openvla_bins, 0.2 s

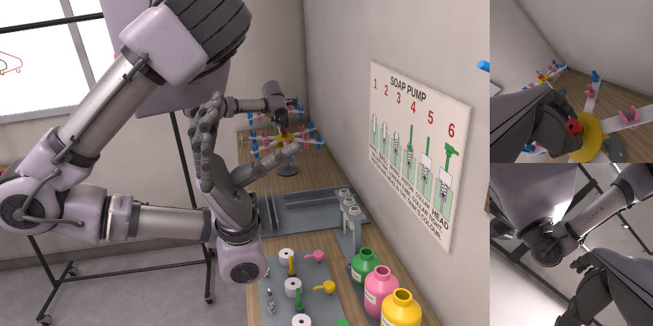R 13 -44 437, 54 -69 -48, -84 -45 -30, 96, tips 15 -12 123, 26 105 124, 5 106 125, -16 106 122, -40 102 103. L 166 -139 1479, 14 88 44, -21 47 -86, 27, tips 15 -26 125, 22 -67 126, 5 -67 125, -12 -43 55, -28 -40 51. Base. Camera 747, -14 -89 -44

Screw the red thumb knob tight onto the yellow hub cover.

128 128 128 128 128 128 255 128 128 128 128 128 128 128 128 128 128 128 128 128 128 128 128 125 128 122 102 115 74 128 129 128 128 127 128 128 127 128 128 128 128 128 128 128 128 128 128
